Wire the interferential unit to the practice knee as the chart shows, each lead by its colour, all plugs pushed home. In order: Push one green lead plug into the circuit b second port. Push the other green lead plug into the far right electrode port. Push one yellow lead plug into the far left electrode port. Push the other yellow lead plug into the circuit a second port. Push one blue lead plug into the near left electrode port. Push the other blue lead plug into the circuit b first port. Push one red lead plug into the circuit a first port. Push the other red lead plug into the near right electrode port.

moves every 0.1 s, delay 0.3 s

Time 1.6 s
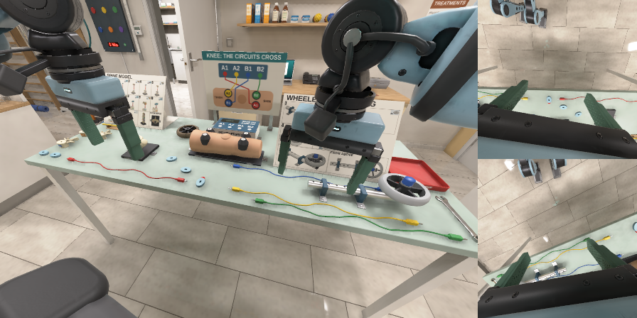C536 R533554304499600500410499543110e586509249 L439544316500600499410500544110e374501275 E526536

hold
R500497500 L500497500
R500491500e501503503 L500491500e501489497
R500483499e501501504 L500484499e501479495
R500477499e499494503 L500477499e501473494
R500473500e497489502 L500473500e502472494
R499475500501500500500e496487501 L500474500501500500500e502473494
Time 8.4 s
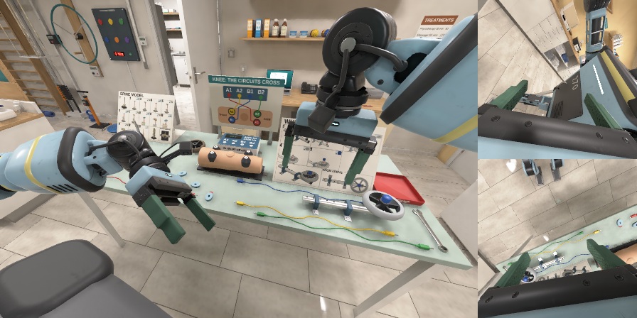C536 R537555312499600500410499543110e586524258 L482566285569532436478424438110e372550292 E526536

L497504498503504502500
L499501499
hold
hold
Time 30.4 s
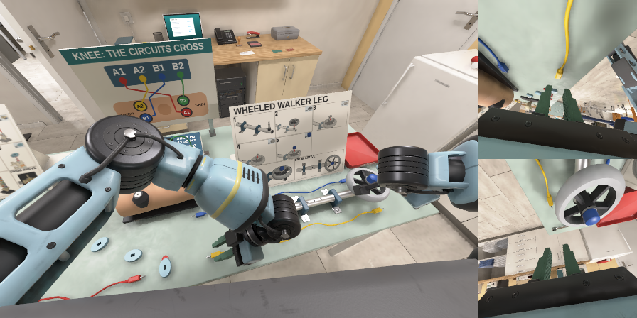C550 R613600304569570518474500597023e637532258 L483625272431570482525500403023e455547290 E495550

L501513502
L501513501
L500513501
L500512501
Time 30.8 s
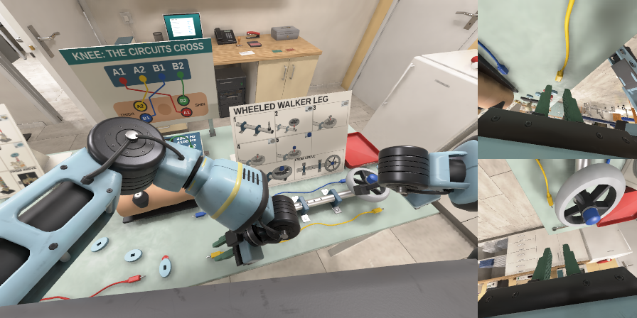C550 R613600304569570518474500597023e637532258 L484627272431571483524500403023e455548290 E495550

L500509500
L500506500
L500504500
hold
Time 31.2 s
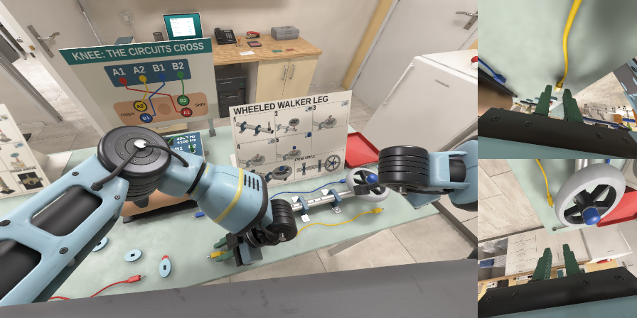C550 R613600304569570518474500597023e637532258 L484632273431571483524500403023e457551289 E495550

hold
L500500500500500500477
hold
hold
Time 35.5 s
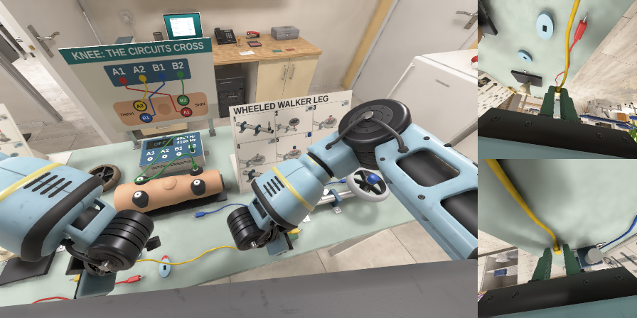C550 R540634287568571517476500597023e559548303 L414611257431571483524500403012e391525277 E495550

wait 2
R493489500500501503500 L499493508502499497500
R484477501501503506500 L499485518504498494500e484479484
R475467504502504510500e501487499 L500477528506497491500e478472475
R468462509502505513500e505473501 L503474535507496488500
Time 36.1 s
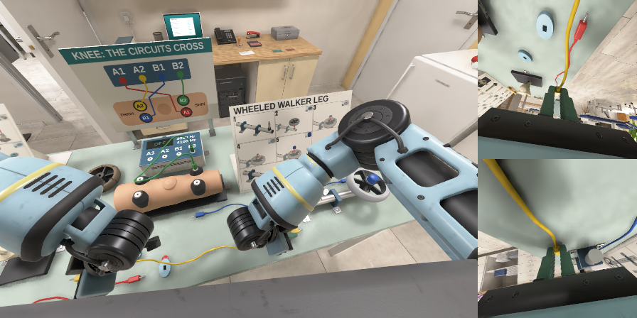C550 R540634287568571517476500597012e559548303 L414611257431571483524500403012e391525277 E495550

R466460515502506515500 L510476535508495486500e474492472
R465458521503507517500 L516479534509495486500e481499480
R466463523503507517500 L519485530509496486500
R466462524503507517500 L522485530509496486500
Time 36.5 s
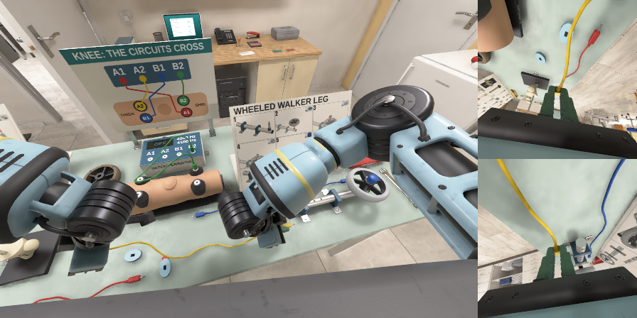C550 R530621289559579515482495598012e561539304 L414602268442580486529504404012e382515268 E495550

R465461524503507517500 L521485528509495486500
R464461524503507517500 L519486527509495485500
R462462524504507517500 L515487524509495485500
R460465523504507517500 L509488521509495486500
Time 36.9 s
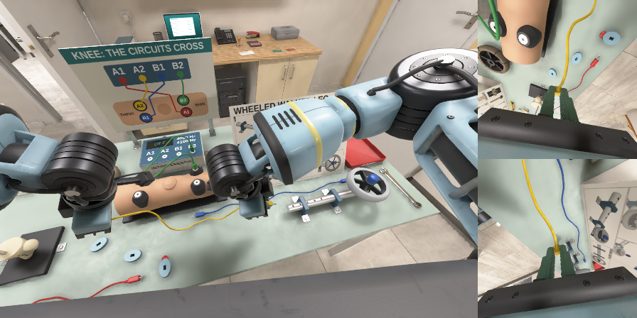C550 R515604299539591514495487599012e566528303 L422594282461592494537510408012e376514261 E495550

R458467523504507518500 L503488519509495486500
R456470522503507518500e489493499 L498488516509495485500
R454474522504507518500e485494499 L492489511509495485500e478509467
R451477521504507518500e482497499 L487490508509495485500
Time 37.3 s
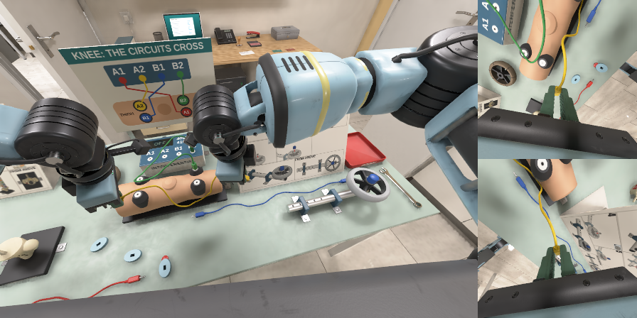C550 R499587309517597515510483598012e566522302 L429588293482598504547513412012e372515256 E495550

R448482520504507518500 L483492506509495486500
R445490519504507517500 L481495504509495486500
R443495518504507517500 L482496504509495486500
R442498518504507518500 L485498505509495485500
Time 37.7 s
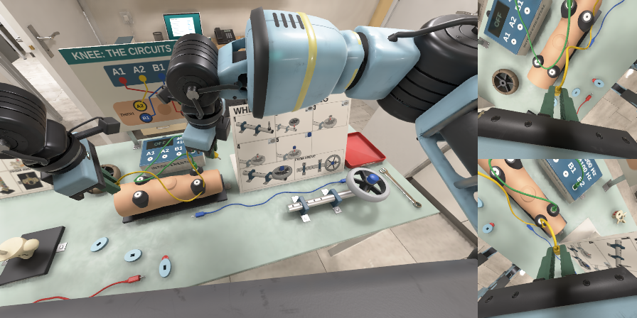C550 R479576319493598520525483595012e560520302 L425584299503598517556513418012e363519243 E495550

R445505518504507518500 L491503507509495485500
R447513519504507518500 L496506509509495485500
R453523520504507518500 L501511511509495486500
R460532520504507518500 L506515513509495486500
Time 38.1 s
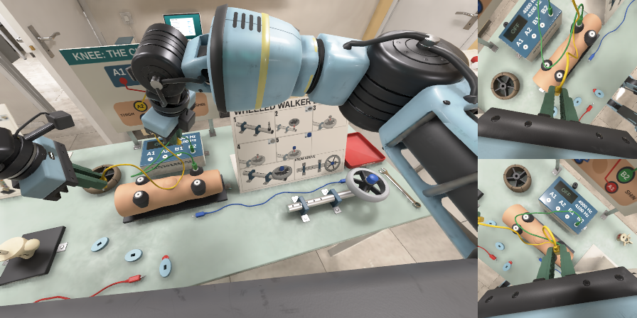C550 R455573327471592526539486591012e547524301 L418582300521593531565510425012e356529225 E495550

R466541520504507517500 L510519513509495485500
R472544519504506516500 L512520513508496485500
R482538512503504511500 L509521509506497490500
R492529505 L505520505504498495500
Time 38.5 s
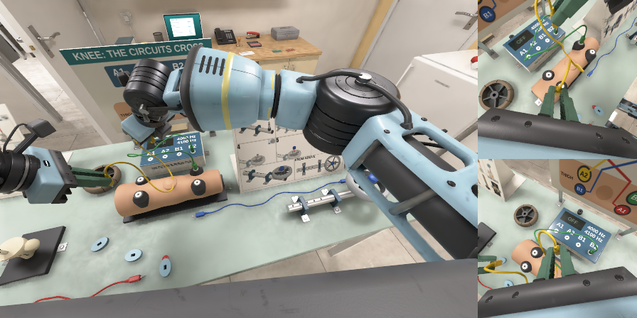C550 R434581335452581535552494585012e536535299 L418587305537581545572506431012e354536217 E495550

R498517501501501501500 L502513501
R500508500 L500506500500500499500
L500502500
hold
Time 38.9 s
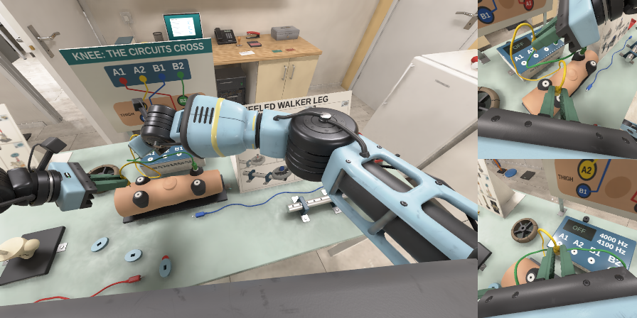C550 R426596341442571541558500582012e531548297 L421596309546571554576501435012e354538217 E495550

hold
hold
hold
R500491499
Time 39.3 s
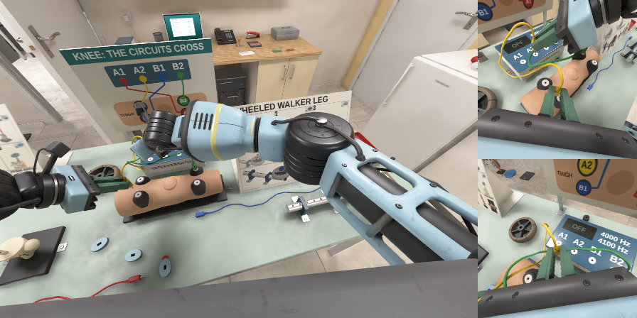C550 R426598341442571541558500581012e531549297 L421598309546570554576500435012e354538218 E495550

R500480499
R501468498
R501461498e503476504
R501458500e504474502
R500461503
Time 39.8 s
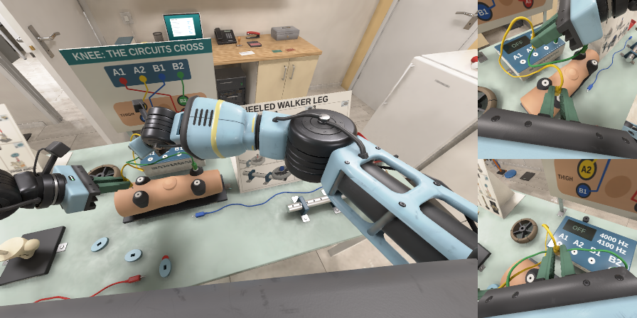C550 R426595341442571541558500581012e531547297 L421598309546570554576500435012e354538218 E495550

R501471514500500501500
R503484524
R503493525
R502496518500500501500
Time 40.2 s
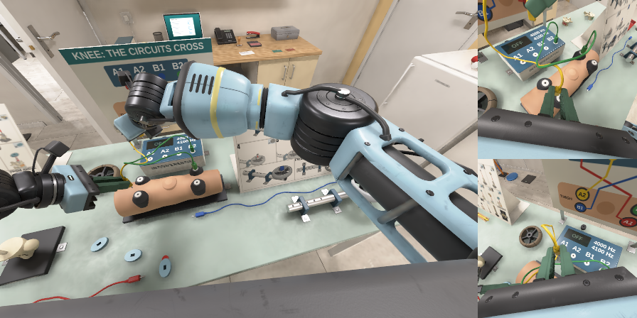C550 R426579340442571541558500581012e532537298 L421597309546570554576500435012e354538218 E495550

R501499510
R500499504
R499500501
R500500501
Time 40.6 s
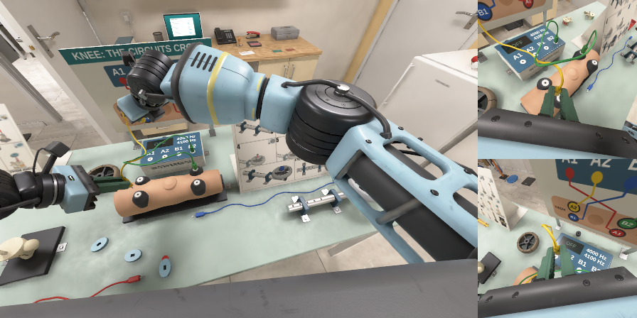C550 R427573350442570541558500581012e530536297 L421597309546570554576500435012e354538218 E495550

hold
hold
hold
hold
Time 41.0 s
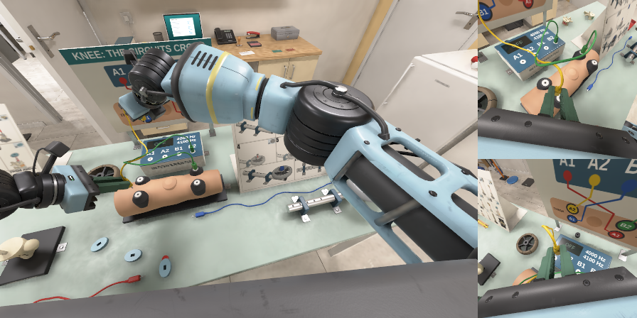C550 R427573351442570541558500581012e530536297 L421597309546570554576500435012e354538218 E495550

hold
hold
hold
R500508500 L500500502
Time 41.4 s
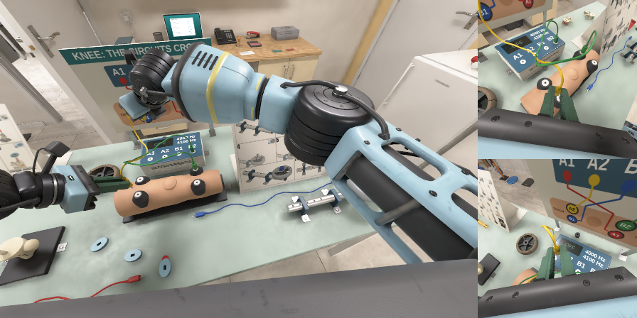C550 R427573351442570541558500581012e530536297 L421597309546570554576500435012e354538218 E495550

R501518499 L499501505
R501529499 L499501509
R502534500 L500501511
R502537500 L500501511
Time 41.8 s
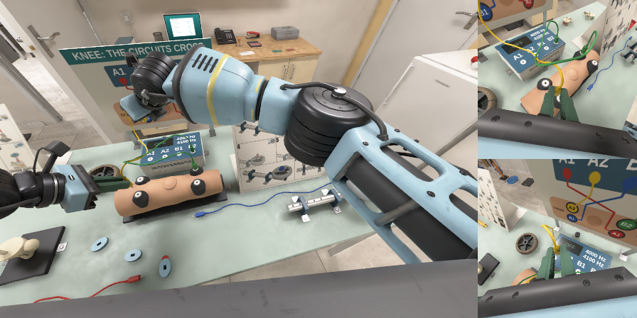C550 R427575351442570541558501581012e530537297 L421598310546570554576500435012e354538218 E495550

R502538499 L499501511
R502537499501500500500 L499501511
R502536499 L500501510500499500500e502496511
R502534499 L500502509e502495510
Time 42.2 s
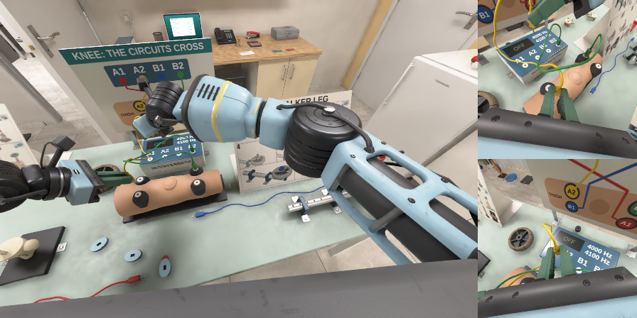C550 R428590351442570541558500581012e531544297 L421598314546570554576500435012e355538222 E495550

R501529499 L499502508
R500520499 L499503505
R500513500500500499500 L500505502
R501509500 L500507501
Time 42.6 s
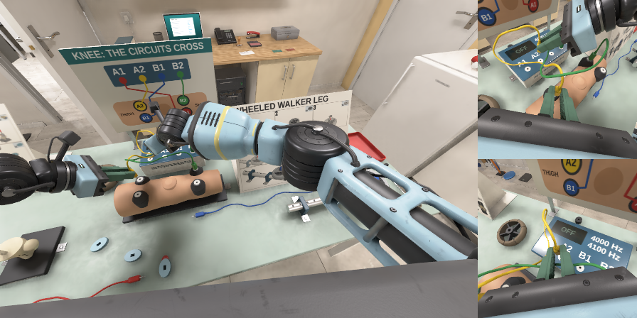C550 R429605350441570542558500581012e530553296 L421599318546570554576500435012e355536226 E495550

R501508500 L500509500
R500510501 L500511500
R500512500 L500512500
R500514500 L500514500
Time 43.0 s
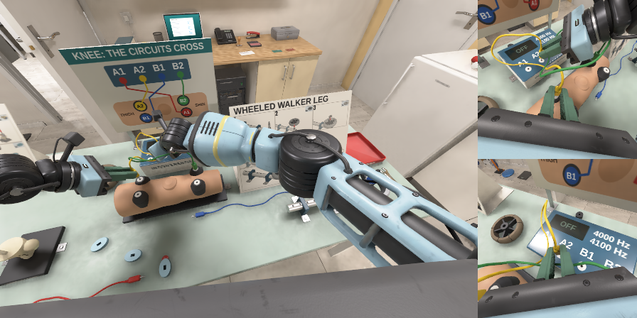C550 R429610350442570542558499581012e529556294 L421601319546570554576500435012e356536228 E495550

R500517500 L500516500
R499517500 L500516500499500500500
R499517500 L500516500
L500514500
